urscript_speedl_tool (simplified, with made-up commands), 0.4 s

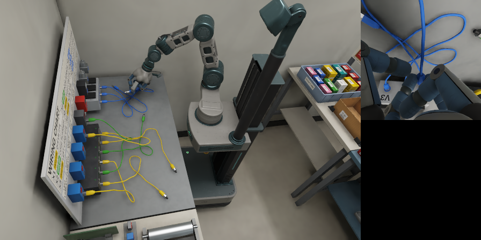R -168 996 1019, -41 90 -16, -32 -31 -89, 33, tips 0 -31 128, -24 0 98, 0 21 155, -21 0 155. Base. Camera 1916, 7 77 63, 100 -10 0

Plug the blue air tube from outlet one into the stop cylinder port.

speedl(in_tool([-0.203, 0.100, -0.027, 0.07, -0.05, 0.19]), a=5)
rq_move(226)
set_thumb([0.000, 0.000, 0.000])
set_index([0.000, 0.000, 0.000])
set_middle([0.000, 0.000, 0.000])
set_ring([0.000, 0.000, 0.000])
set_base([0.000, 0.000, 0.000])
